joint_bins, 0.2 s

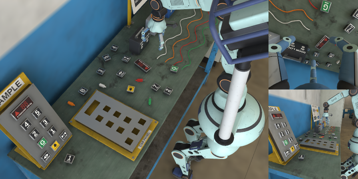R joints 9 6 106 1 60 -92, 413 -68 171, -1 -1 -100, 13 99 -1, 103, tips 0 -63 147, 50 29 147, -50 29 147. Torso joints 268. Base. Camera -20 957 1263, 27 -51 -81, -87 -50 2

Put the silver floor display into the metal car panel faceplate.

109 142 130 124 112 160 155 128 133 128 125 126 128 131 126 128 128 128 128 128
